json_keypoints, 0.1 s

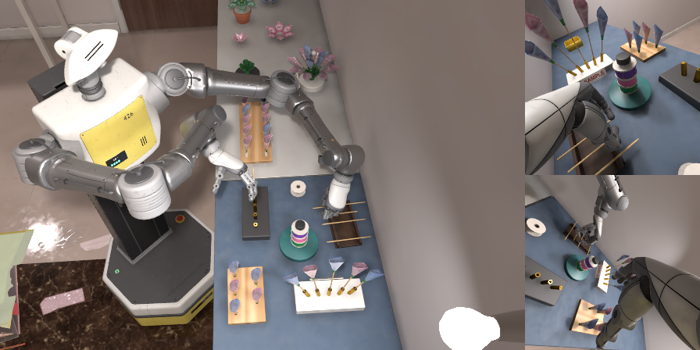R 443 151 279, 27 -36 -89, 86 51 5, 104, tips 9 -10 133, 25 112 135, 7 113 135, -11 113 131. L 621 399 76, -31 -4 -95, -60 78 16, 4, tips 17 -36 123, 19 -66 124, 6 -47 80, -11 -44 71. Base. Camera 1070 -346 1397, -43 43 -79, 73 68 -3
{"right": {"points": [410.6, 194.2, 385.8, 389.7, 119.5, 275.2, 495.9, 182.6, 281.8], "thumb": [8.8, -10.0, 133.1], "index": [24.9, 112.3, 134.9], "middle": [6.5, 112.7, 135.3], "ring": [-11.4, 113.1, 131.3]}, "left": {"points": [658.6, 403.8, 189.7, 614.1, 408.4, 77.8, 628.3, 389.9, 73.8], "thumb": [17.3, -36.4, 122.7], "index": [18.7, -65.9, 124.4], "middle": [6.3, -46.7, 79.9], "ring": [-11.2, -43.8, 70.9]}, "base": [0.0, 0.0, 0.000]}

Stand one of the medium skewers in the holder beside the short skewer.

{"right": {"points": [410.6, 194.1, 385.8, 389.6, 119.5, 275.2, 495.9, 182.5, 281.8]}, "left": {"points": [679.7, 415.2, 190.1, 647.5, 425.4, 74.3, 663.8, 408.3, 70.8], "thumb": [17.1, -36.3, 122.6], "index": [18.6, -65.8, 124.3], "middle": [6.2, -46.8, 80.1], "ring": [-11.1, -43.6, 70.7]}, "base": [0.0, 0.2, 0.000]}
